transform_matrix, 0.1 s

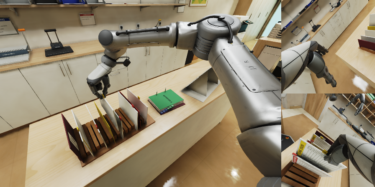R 591 52 242, 0 0 -100, -38 93 0, 0, tips 18 45 133, 18 58 135, 7 47 70, -11 45 61. L 429 500 378, 0 0 -100, -100 -1 0, 104, tips 9 10 133, 25 -112 135, 6 -113 135, -11 -113 131. Base. Head -14 38. Camera 139 -18 587, 76 -19 -62, -24 -97 0
right matrix: -0.927 -0.376 0.001 0.591 -0.376 0.927 0.001 0.052 -0.001 0.000 -1.000 0.242; gripper: 0.000; thumb: 0.018 0.045 0.133; index: 0.018 0.058 0.135; middle: 0.007 0.047 0.070; ring: -0.011 0.045 0.061
left matrix: 0.005 -1.000 -0.003 0.429 -1.000 -0.005 -0.003 0.500 0.003 0.003 -1.000 0.378; gripper: 0.104; thumb: 0.009 0.010 0.133; index: 0.025 -0.112 0.135; middle: 0.006 -0.113 0.135; ring: -0.011 -0.113 0.131
base: 0.000 0.000 0.000
head: -0.243 0.662

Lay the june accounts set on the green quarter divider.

right matrix: -0.925 -0.381 0.006 0.591 -0.381 0.925 -0.008 0.051 -0.003 -0.010 -1.000 0.313; thumb: 0.022 0.084 0.110; index: 0.026 0.020 0.110; middle: 0.007 0.048 0.068; ring: -0.011 0.046 0.060
left matrix: 0.005 -1.000 -0.003 0.429 -1.000 -0.005 -0.002 0.500 0.002 0.003 -1.000 0.378
